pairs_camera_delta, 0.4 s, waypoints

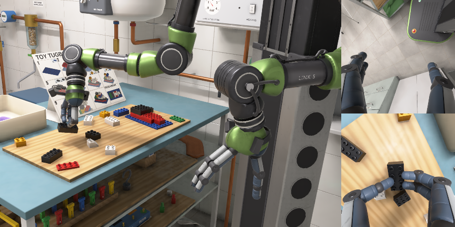R -354 41 1226, -29 89 34, -44 -44 78, 14, tips 0 -17 129, 12 15 131, -12 15 131. L 123 159 756, -31 92 23, 91 22 36, 126, tips 0 75 145, 12 -74 147, -12 -74 147. Base. Camera 529, 5 -94 -32

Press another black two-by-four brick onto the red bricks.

R: position x=+103 y=-31 z=+82 rotation rx=+21.8 ry=-38.5 rz=-9.6 grip=-14 thumb thumb_x=+0 thumb_y=+8 thumb_z=-5 index index_x=+0 index_y=-7 index_z=-4 middle middle_x=+0 middle_y=-7 middle_z=-4 | L: position x=+1 y=+0 z=+0 rotation rx=+0.0 ry=+0.0 rz=+0.1 | base forward=+0 left=+0 turn_left=+0.0
